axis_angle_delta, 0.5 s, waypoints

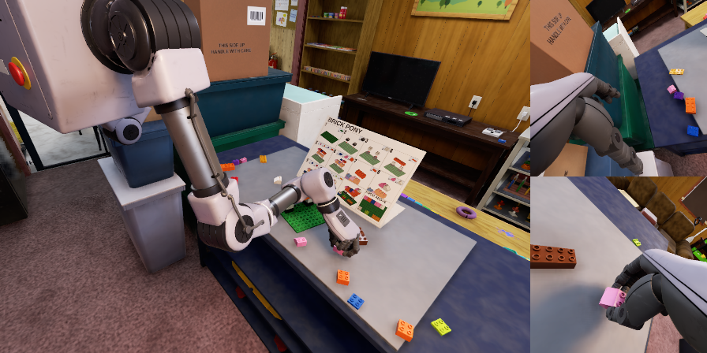R 370 -507 53, 0 -1 -100, -10 -100 1, 25, tips 14 25 124, 22 66 125, 5 66 125, -12 42 56, -28 40 52. L 470 275 352, 0 0 -100, -100 0 0, 96, tips 15 12 123, 26 -105 124, 5 -106 125, -16 -106 122, -40 -102 103. Base. Camera -233 -596 642, 72 45 -53, 56 -83 5

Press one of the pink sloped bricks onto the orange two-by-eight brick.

right position: 1.7 5.3 1.4; rotation: 0.02 0.00 1.00 34.8; gripper: 1.0; thumb: 0.5 3.6 -1.4; index: -0.2 -1.9 -0.6; middle: 0.0 -1.8 -0.8; ring: 0.0 -0.1 0.0; little: 0.0 -0.1 0.1
left position: 0.0 0.0 0.0; rotation: 0.20 -0.96 0.19 0.1
